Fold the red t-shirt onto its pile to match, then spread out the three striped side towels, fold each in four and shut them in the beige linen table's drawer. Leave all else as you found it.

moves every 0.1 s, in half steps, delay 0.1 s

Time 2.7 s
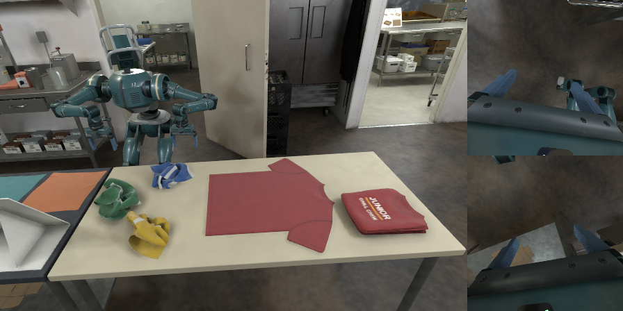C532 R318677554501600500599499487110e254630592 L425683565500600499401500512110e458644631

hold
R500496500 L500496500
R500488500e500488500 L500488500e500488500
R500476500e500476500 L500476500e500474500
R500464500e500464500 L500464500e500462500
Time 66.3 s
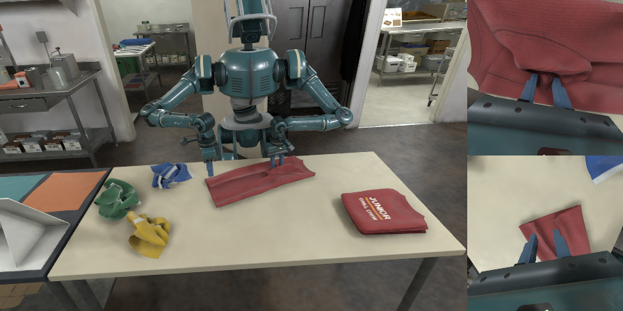C532 R470655460500600500479500598031e410609505 L543680502500600500405500470022e616630521

L500502498500500500490
L500502498500500500490
L500500500
L500500500500500500503
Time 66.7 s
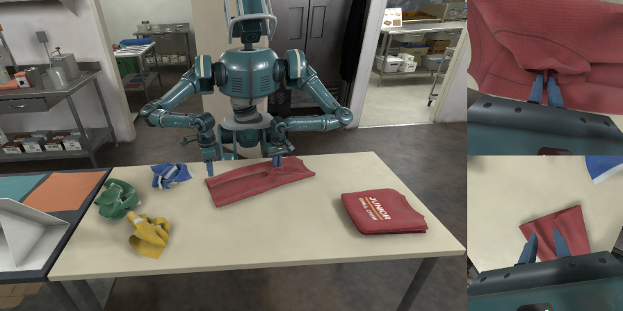C532 R470655460500600500479500598031e410609505 L543680501500600500405500470011e616630521

hold
L500500500500500500494
L500500500500500500493
L500500500500500500495
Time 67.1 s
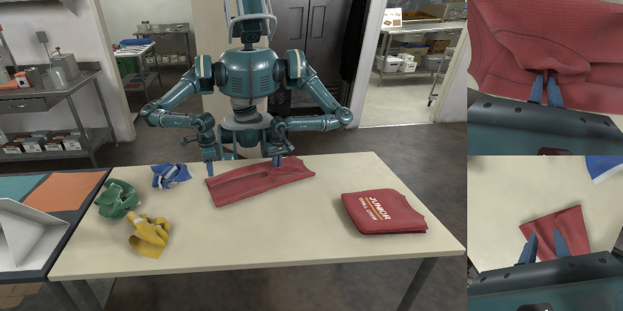C532 R470655460500600500479500598031e410609505 L543680501500600500405500470005e616630521

hold
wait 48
L500494500
L500488498
L501478494
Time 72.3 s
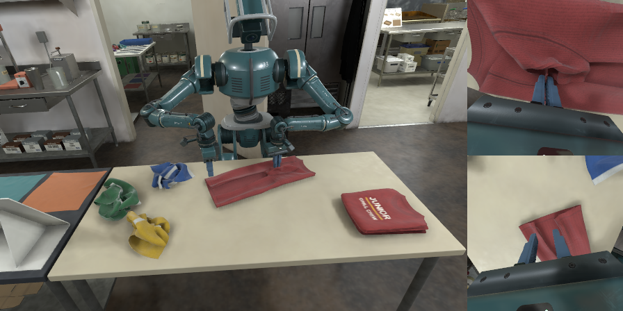C532 R470655460500600500479500598031e410609505 L543680501500600500405500470004e616629520

L503472494502502500500
L503470494
L503470494
L503474494
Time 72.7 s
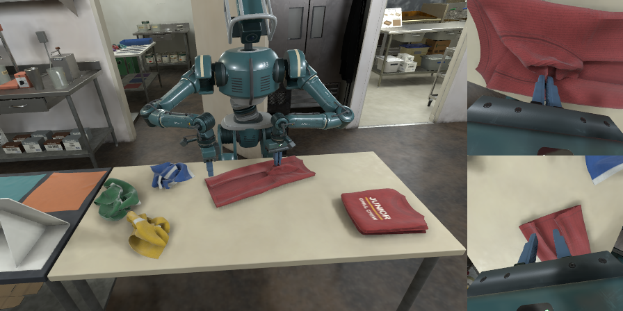C532 R470655460500600500479500598031e410609505 L544673500500600500404500471004e616627518

L501482496
hold
L500498500
hold
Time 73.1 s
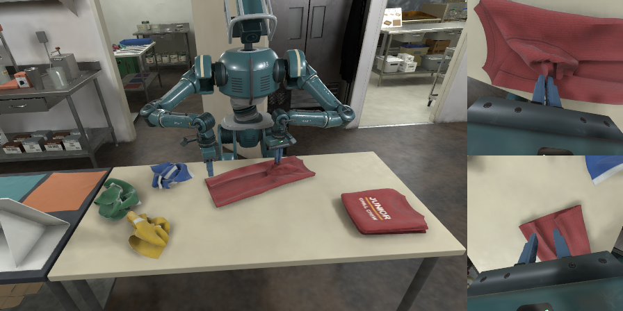C532 R470655460500600500479500598031e410609505 L544670500500600500404500471004e616626518

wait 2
L503490496
L505478493
L510464487
L513456482e508472487
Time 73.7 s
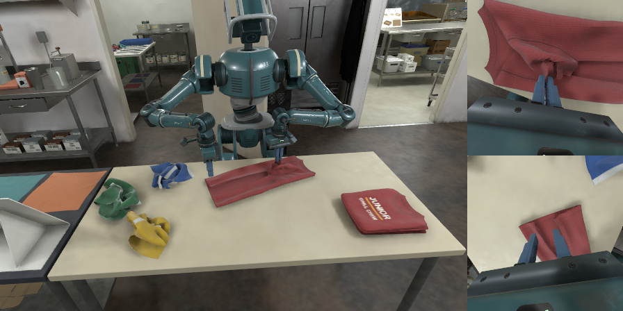C532 R470655460500600500479500598031e410609505 L545666498500600500404500471004e616624517

L513454478500498500500e511458481
L513456476e513452480
L516458474e510458483
L516458470500498500500e510458485
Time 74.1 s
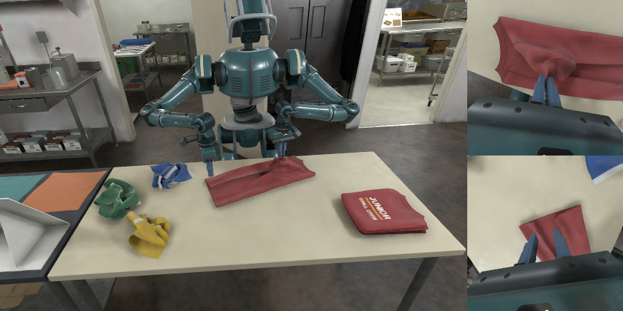C532 R470656460500600500479500598031e410609506 L548656493500600500405500470004e619615513

L516460468e510454487
L517462466500496500500e506460489
L517464464
L517466462500496500500
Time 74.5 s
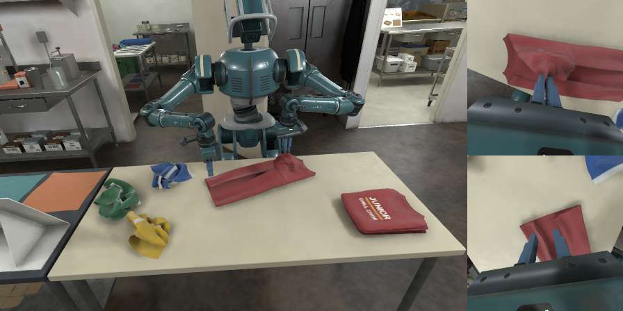C532 R470655460500600500479500598031e410609506 L551649487500600500405500468004e621607511

L518472458e503470492
L518476456498496498500e503462490
L518484454e501472492
L519490452e499484494
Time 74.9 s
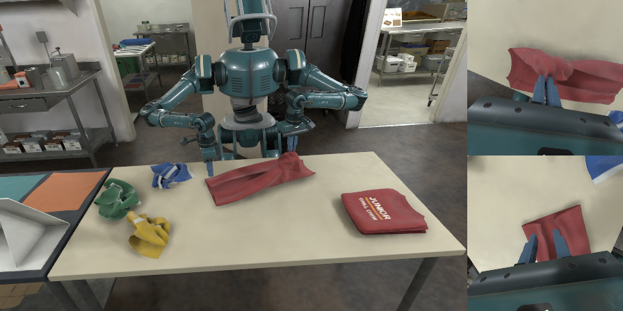C532 R470655460500600500479500598031e410609506 L556643476500600500406500465004e621601509

L519492450
L519494452
L514496459
L510498471
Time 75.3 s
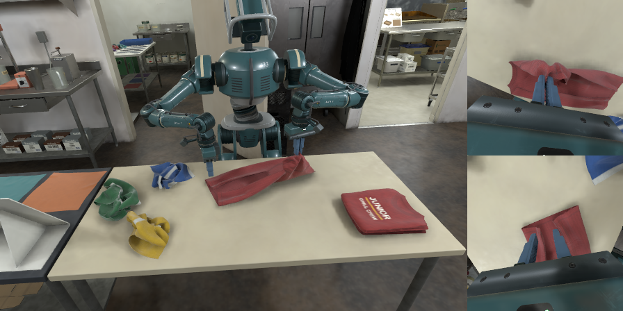C532 R470655460500600500479500598031e410609505 L559642466500600500406500465004e620600508

L506500485
hold
hold
hold
